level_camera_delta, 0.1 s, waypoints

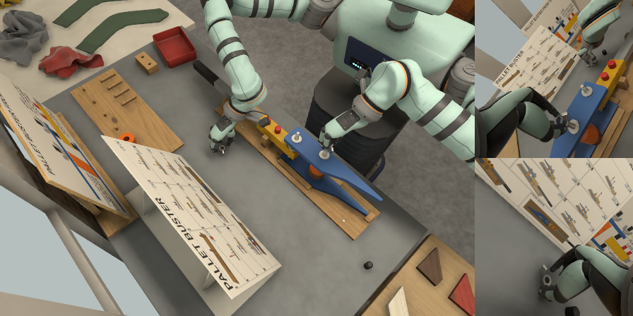R -56 796 488, -1 100 0, -85 -1 -52, 18, tips 13 18 104, 13 61 105, 5 37 62. L 208 646 400, 0 100 0, 89 0 46, 6, tips 13 -25 104, 13 -51 105, 5 -38 53. Base. Camera 1669, -1 87 49, 100 1 0

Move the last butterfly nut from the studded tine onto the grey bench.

R500475501500500500500t500500500i500500500m500500500 L501486479500499500494t501490497i501509497m500500500 B500500500
